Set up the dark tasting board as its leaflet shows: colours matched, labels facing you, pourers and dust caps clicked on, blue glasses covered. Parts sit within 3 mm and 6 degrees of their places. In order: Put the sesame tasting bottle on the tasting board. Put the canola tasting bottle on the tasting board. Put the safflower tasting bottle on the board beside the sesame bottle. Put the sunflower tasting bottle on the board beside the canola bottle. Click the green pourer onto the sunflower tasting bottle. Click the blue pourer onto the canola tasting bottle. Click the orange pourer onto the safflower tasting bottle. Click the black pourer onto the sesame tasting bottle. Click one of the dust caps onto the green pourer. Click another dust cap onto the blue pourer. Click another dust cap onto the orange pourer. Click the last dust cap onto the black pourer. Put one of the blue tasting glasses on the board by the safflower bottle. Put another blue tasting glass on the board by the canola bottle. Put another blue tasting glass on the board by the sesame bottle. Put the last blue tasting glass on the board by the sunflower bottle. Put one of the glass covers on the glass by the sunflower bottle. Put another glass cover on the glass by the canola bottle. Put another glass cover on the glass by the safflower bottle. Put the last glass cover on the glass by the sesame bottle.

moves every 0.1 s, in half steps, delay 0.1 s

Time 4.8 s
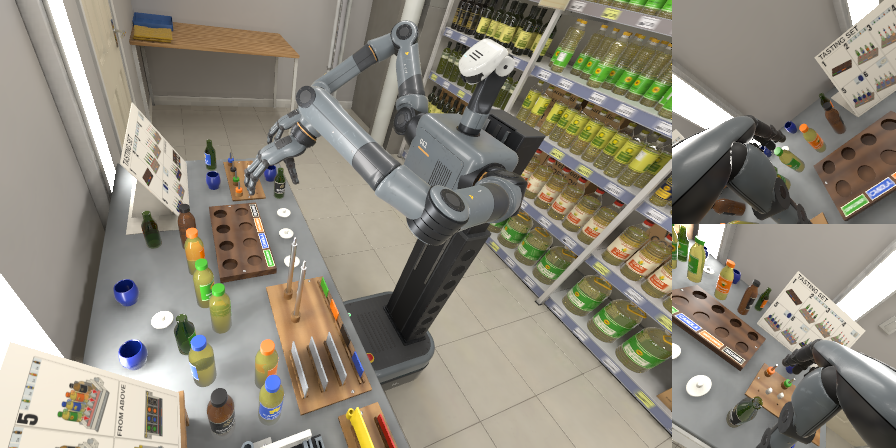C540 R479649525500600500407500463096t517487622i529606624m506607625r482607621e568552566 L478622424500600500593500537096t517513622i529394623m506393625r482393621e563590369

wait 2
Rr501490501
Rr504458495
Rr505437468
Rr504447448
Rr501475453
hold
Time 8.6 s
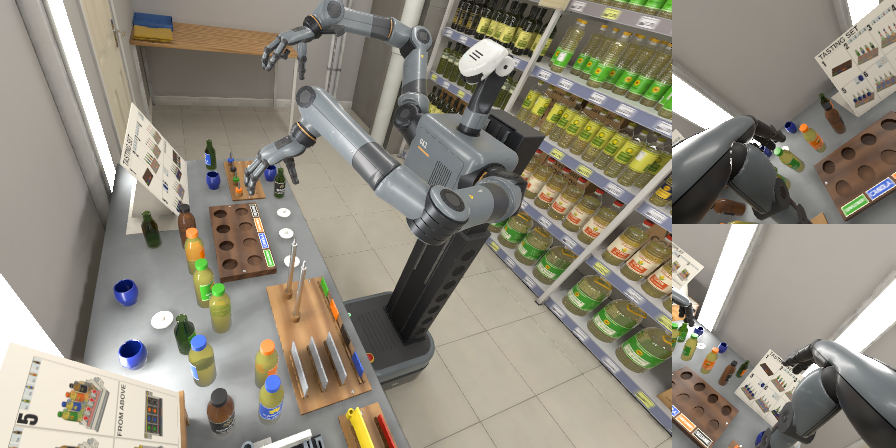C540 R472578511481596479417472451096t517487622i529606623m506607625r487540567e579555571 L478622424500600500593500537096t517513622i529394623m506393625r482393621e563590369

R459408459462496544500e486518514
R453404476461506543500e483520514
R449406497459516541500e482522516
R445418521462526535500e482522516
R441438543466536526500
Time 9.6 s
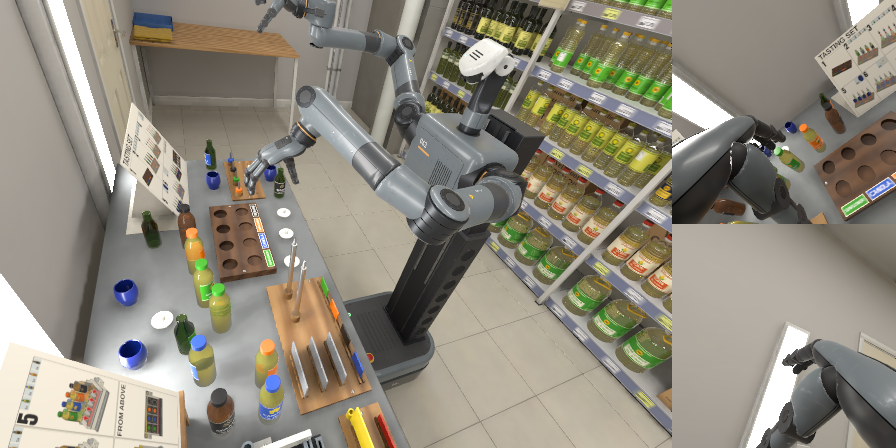C540 R444543515424553461440420507096t517487622i529606623m506607625r487540567e568566577 L478622424500600500593500537096t517513622i529394623m506393625r482393621e563590369

R499536504520514472500e458526503
R507554501525506463500e463522500
R513576504528500455500e467520499
R518592510528494449500e473516499
R524600515527490448500
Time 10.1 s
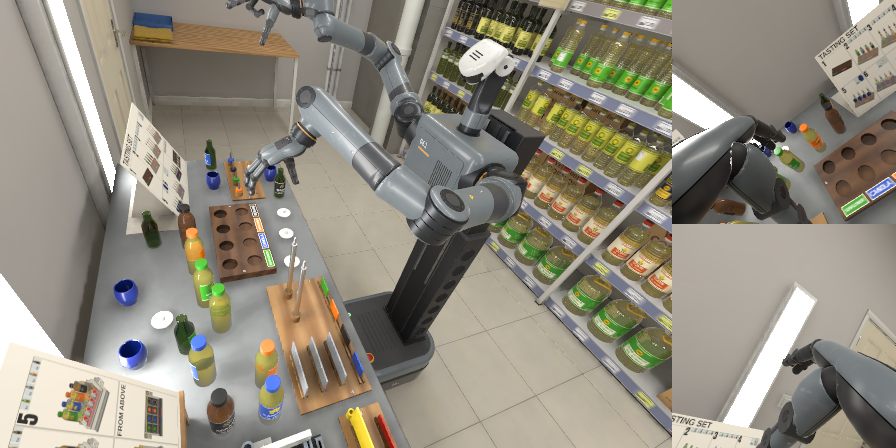C540 R444557519441579483420440502096t517487622i529606623m506607625r487540567e558572578 L478622424500600500593500537096t517513622i529394623m506393625r482393621e563590369

R530596515524486448500
R534586514518484450500
R537570511514482458500
R535556507513482465500
R533542504510484470500
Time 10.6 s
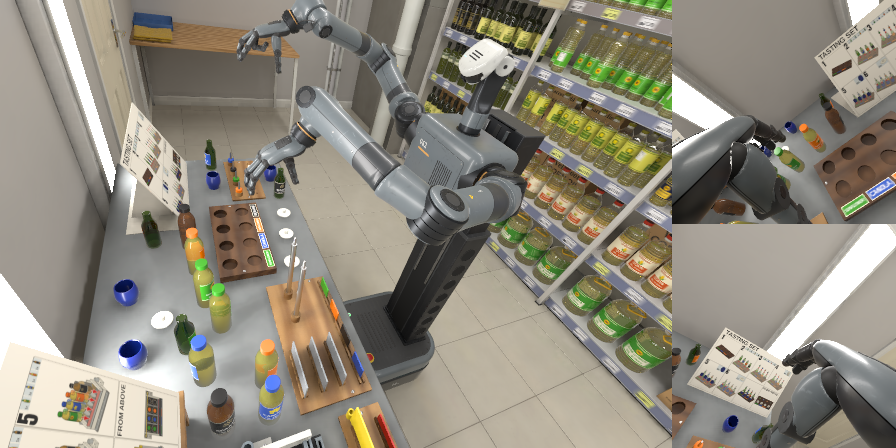C540 R453582523483598495403482481096t517487622i529606623m506607625r487540567e555574578 L478622424500600500593500537096t517513622i529394623m506393625r482393621e563590369

R524530501507488479500
R514516500503494489500
R506506500500498494500
hold
hold
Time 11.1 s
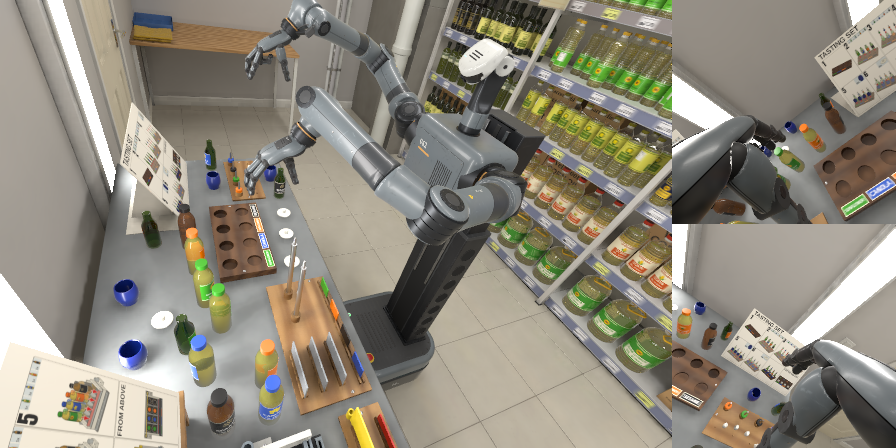C540 R459589524500600500404500472096t517487622i529606623m506607625r487540567e554575577 L478622424500600500593500537096t517513622i529394623m506393625r482393621e563590369

R503512500500504500500t500501500i500499500m500499500
R506526500500512500500t500506502i499494501m500493500
R511546500500522500500t500512502i499489501m500488500
R514560500501528501500t500514502i499486501m500488500e527492507
R516574499500532500500t500511500i499487500m500488500
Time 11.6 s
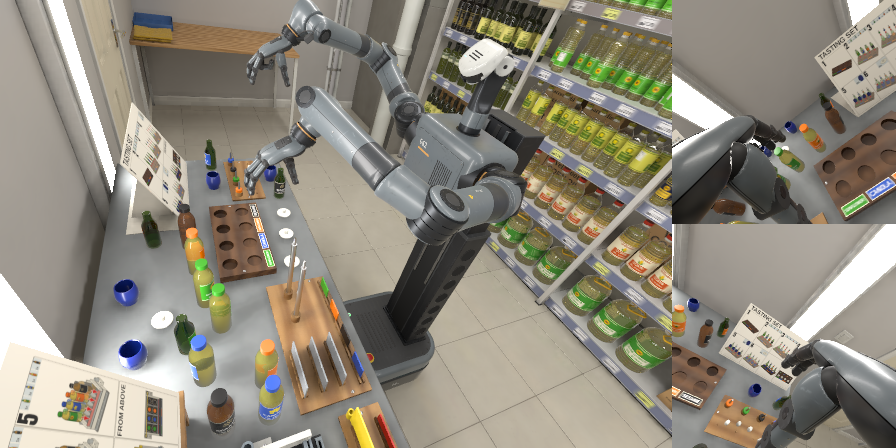C540 R461594524500600500402500480091t517493624i528600625m506601625r487540567e557573578 L478622424500600500593500537096t517513622i529394623m506393625r482393621e563590369

R514576497500534500500t500509499i499488500m500488500
R516584499501536499500t500509499i499489500m500488500
R516580499500536500500t500512500i499488500m500488500
R517580500500536500500t500512500i499488500m500488500
R517582500500536500500t500511500i500495500m500489500
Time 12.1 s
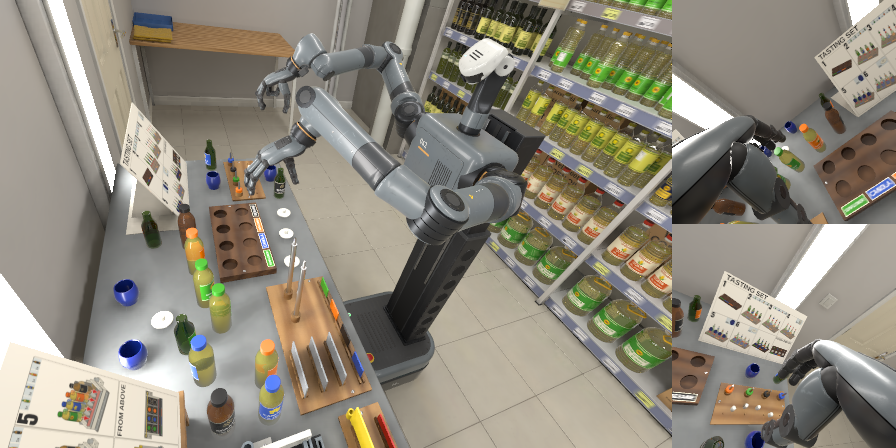C540 R465615524500600500401500512055t517510623i527580625m506582625r487540567e561572579 L478622424500600500593500537096t517513622i529394623m506393625r482393621e563590369

R516584499500536500500t500509500i500495500m500495500
R516586499500536500500t500502500m500496500
R516586499501536499500t500502500
R516586499501536499500t500502499i500498499m500497499
R516588499501534501500t501512498i499494499m500494498r500500498
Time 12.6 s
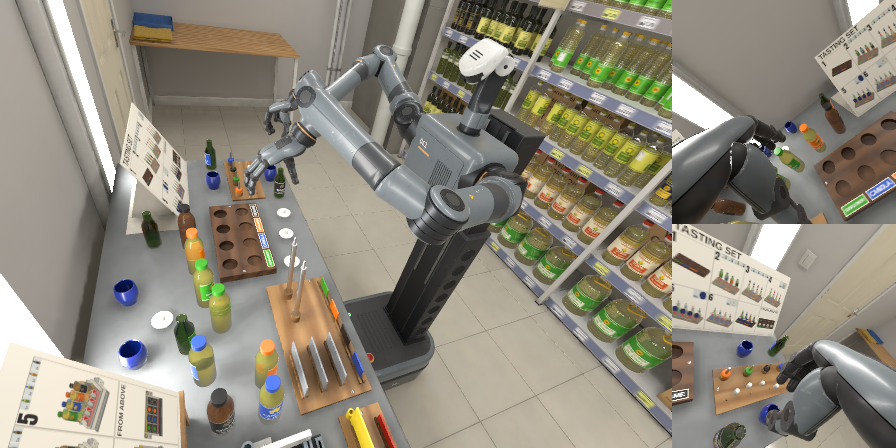C540 R469638523501600500411501545035t517520624i526572625m506571625r487540567e554576579 L478622424500600500593500537096t517513622i529394623m506393625r482393621e563590369

R517588500501534501500t500502500i500499500m500499500r500499500
R517586500500534500500t500507499i500496500m500497500r500500498
R514578500500530500500t499495501i500503500m500504501r500500501
R510560499500522500500
R506540500500514500500
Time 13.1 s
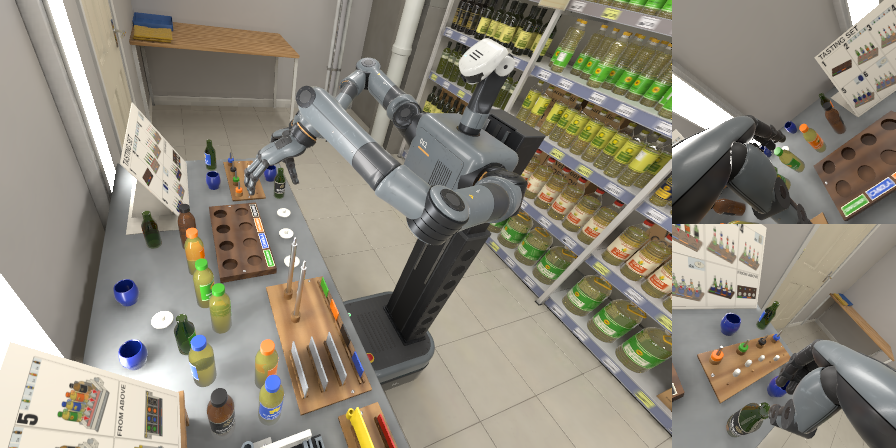C540 R474663523500600500430500572026t517526623i525569624m506569624r487540566e542591577 L478622424500600500593500537096t517513622i529394623m506393625r482393621e563590369

R503520500m500501500
R503504500500502500500
hold
R500498500
R499500499
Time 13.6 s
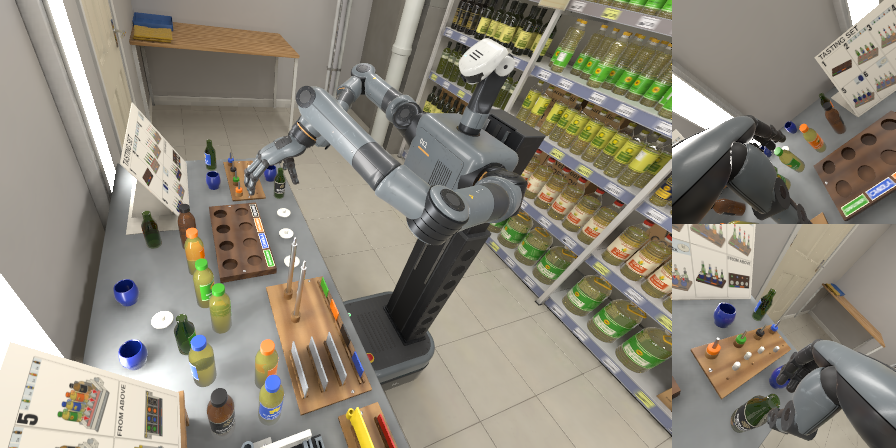C540 R474667523500600500434500575032t517523623i526571624m506571624r487540567e542593577 L478622424500600500593500537096t517513622i529394623m506393625r482393621e563589369

R499504499
R501508499
R503516500
R503520500
R500522500
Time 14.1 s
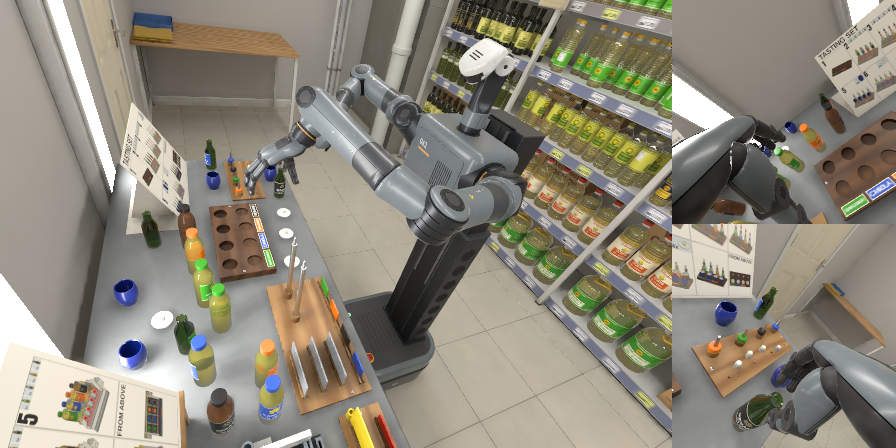C540 R474670523500600500434500575032t517523623i526571624m506571624r487540567e541594576 L478622424500600500593500537096t517513622i529394623m506393625r482393621e563590369

R500522500
R500518500
R500512500t500503500i500499500m500498500
R500506500t500505500i500497500m500496500
R501504501t500505500m500496500
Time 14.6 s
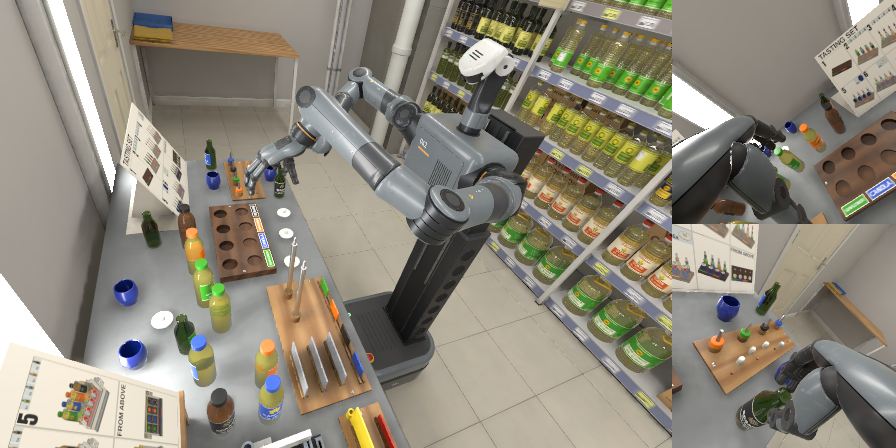C540 R474674523500600500434500575030t517524624i526570624m506570624r487540567e540597576 L478622424500600500593500537096t517513622i529394623m506393625r482393621e563590369

Rt500505500i500497500m500496500
R500500500t500504500i500497500m500496500
Ri500497500m500496500
Rt500504500i500497500m500496500
Rt500504500i500497500m500496500
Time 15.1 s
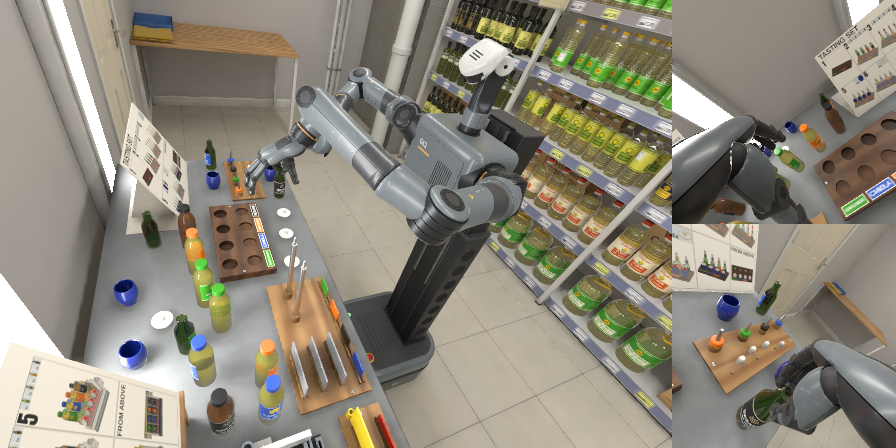C540 R474674523500600500434500575018t517530624i525566624m506564624r487540567e540597576 L478622424500600500593500537096t517513622i529394623m506393625r482393621e563590369

Rt500499500i500497500m500495500
Rt501504499i500499500m500498499
Rt502515495i500495498m500495497r500500498
Rt503526490i499491497m500492495r500500497
Rt503527489i499489496m500489495
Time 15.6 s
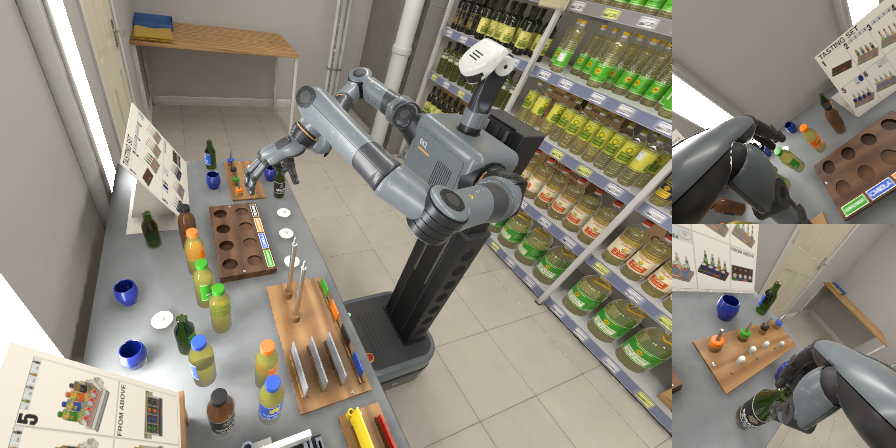C540 R474674523500600500434500575014t517533623i525565624m506561624r487540565e540597576 L478622424500600500593500537096t517513622i529394623m506393625r482393621e563590369

Rt502525490i499488496r500500497
Rt503523491i499487496r500500497
hold
Rr500500497
hold
R501498499
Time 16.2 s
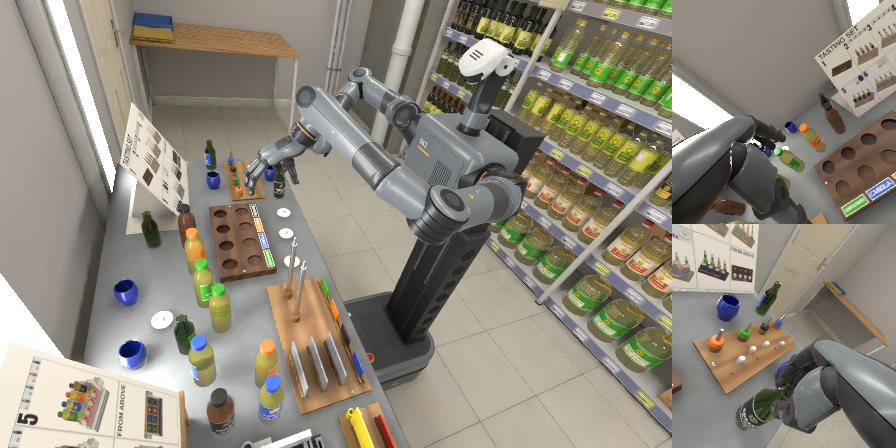C540 R474674523500600500434500575013t517534623i525565624m506561624r487540560e540597576 L478622424500600500593500537096t517513622i529394623m506393625r482393621e563589369

R500492497501498501500r500501498
R496484496501496501500
R487472487500488500500
R479464476500478500500r500501498
R472460466500472500500
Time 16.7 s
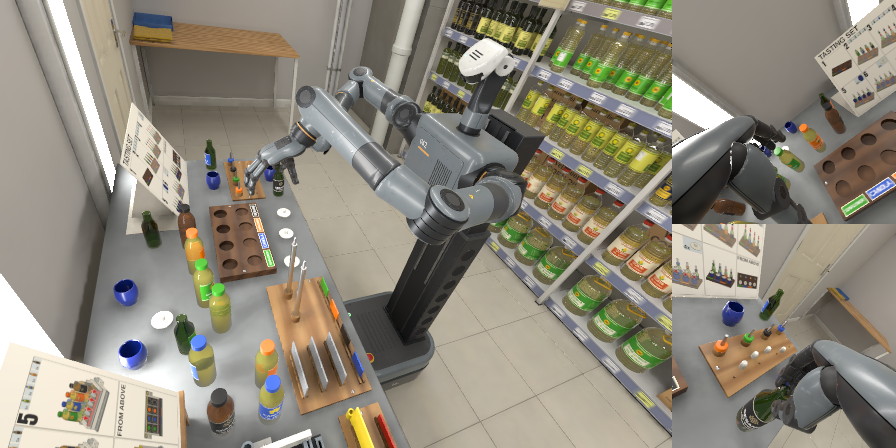C540 R472670521500600500429500570013t517534623i525565624m506561624r487541558e540596576 L478622424500600500593500537096t517513622i529394623m506393625r482393621e563590369

R466460461500466500500
R463464461500464500500
R465470462499464501500
R464474459499464501500
R464478459499464501500
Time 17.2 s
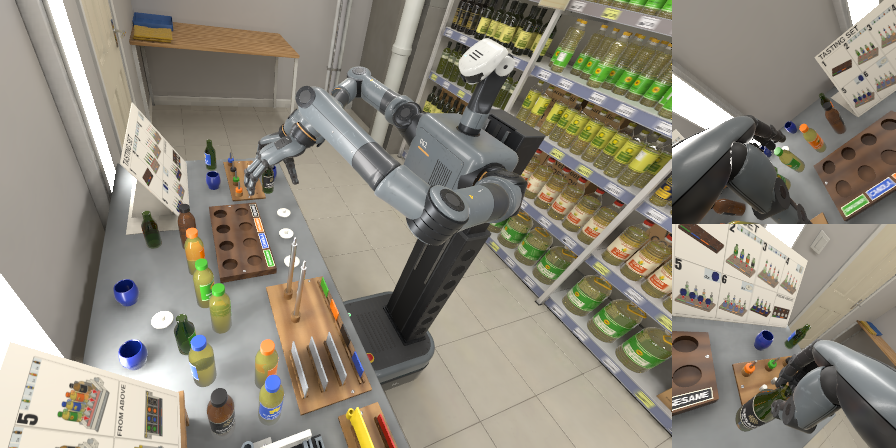C540 R462660510500600500409500541013t517534623i525565624m506561624r487542556e537596574 L478622424500600500593500537096t517513622i529394623m506393625r482393621e563589369

R465482462500466500500e483500486
R465486462500464500500e483502486
R464490459499464501500
R464494459499464501500
R464496459499464501500
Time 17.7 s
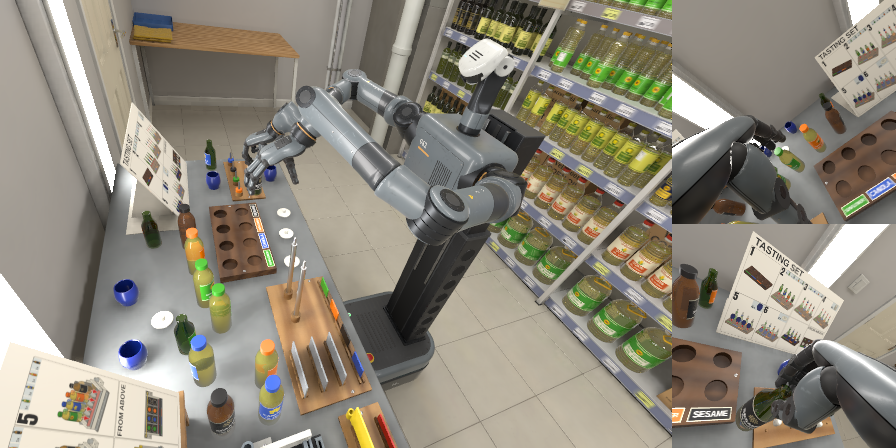C540 R453658500500600500401500512013t517534623i525565624m506561624r487542556e533598571 L478622424500600500593500537096t517513622i529394623m506393625r482393621e563590369

R465498462499466501500
R465500462499466501500
R463500461500464500500
R464502459500464500500
R466504461499464501500
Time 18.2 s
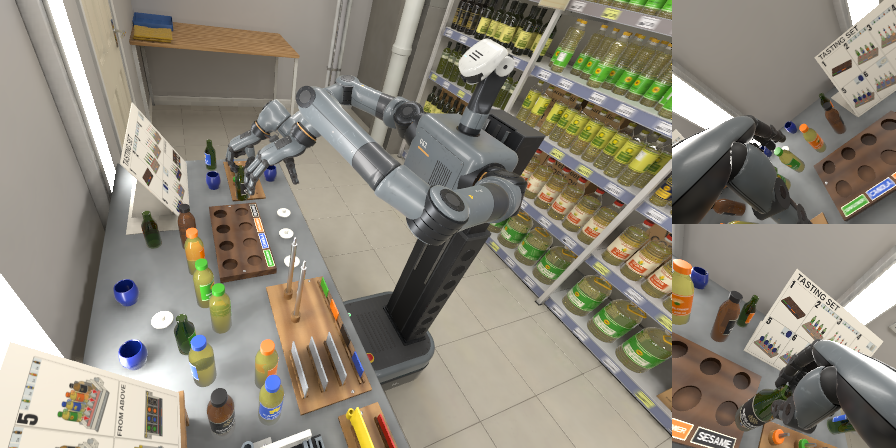C540 R442658488500600500403500475013t517534623i525565624m506561624r487542556e525603563 L478622424500600500593500537096t517513622i529394623m506393625r482393621e563590369

R466506461499466501500
R466508461499466501500
R467510462499466501500
R470514468500470500500
R479514476500478500500
